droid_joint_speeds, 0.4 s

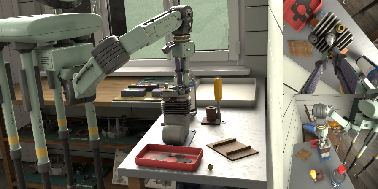R joints 23 116 -68 105 121 -102 25, 558 254 234, 0 0 -100, -92 40 0, 12. Torso joints 614. Base. Camera 1313 -813 536, -65 71 -26, 75 66 -8

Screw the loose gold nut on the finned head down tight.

[-0.01, 0.01, -0.02, -0.01, 0.01, 0.02, 2.10, 0.93, 0.002, 0.000, 0.000, 0.000]
